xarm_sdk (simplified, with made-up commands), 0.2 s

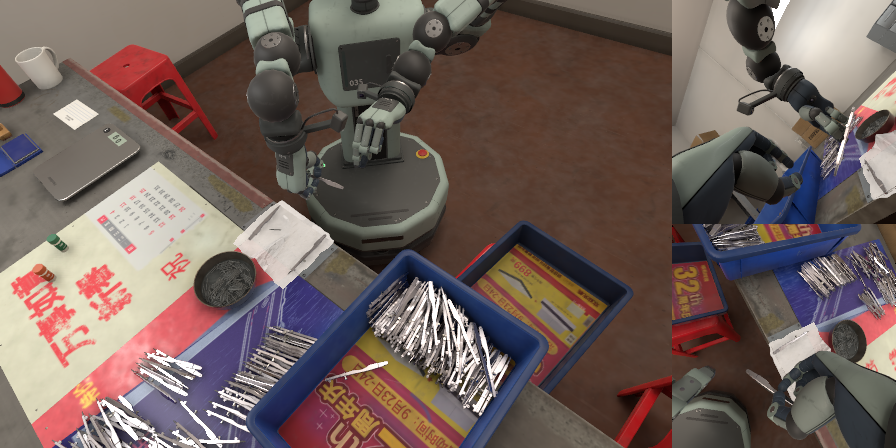R 523 -129 810, -53 35 -77, 65 -41 -63, 0, tips 15 31 91, 16 45 92, 6 38 54, -9 35 49. L 529 -50 846, 61 -37 -71, -61 35 -71, 2, tips 13 -28 103, 14 -49 104, 5 -37 61, -9 -34 55. Camera 1034 -54 1348, -60 -7 -80, 4 99 -12
right.set_servo_cartesian([522.9, -129.0, 810.4, -140.7, -0.8, 57.1])
right.set_gripper_position(0)
right.move_thumb(14.6, 31.4, 90.8)
right.move_index(15.6, 45.3, 91.6)
right.move_middle(5.5, 37.5, 54.3)
right.move_ring(-8.8, 34.9, 49.0)
left.set_servo_cartesian([529.0, -49.6, 845.8, -134.9, -0.6, -120.5])
left.set_gripper_position(26)
left.move_thumb(13.3, -28.0, 103.1)
left.move_index(13.8, -49.3, 103.9)
left.move_middle(5.3, -36.7, 61.4)
left.move_ring(-8.7, -34.1, 54.8)

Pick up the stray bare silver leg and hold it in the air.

right.set_servo_cartesian([521.1, -124.7, 813.4, -138.0, -0.8, 57.1])
right.move_thumb(14.5, 35.7, 88.2)
right.move_index(16.0, 40.9, 89.2)
right.move_middle(5.5, 37.6, 54.3)
right.move_ring(-8.8, 35.0, 49.0)
left.set_servo_cartesian([527.1, -58.7, 845.5, -132.2, 0.0, -122.5])
left.set_gripper_position(96)
left.move_thumb(12.4, -22.9, 104.6)
left.move_index(12.3, -55.6, 105.3)
left.move_middle(5.3, -36.7, 61.6)
left.move_ring(-8.7, -34.0, 55.5)
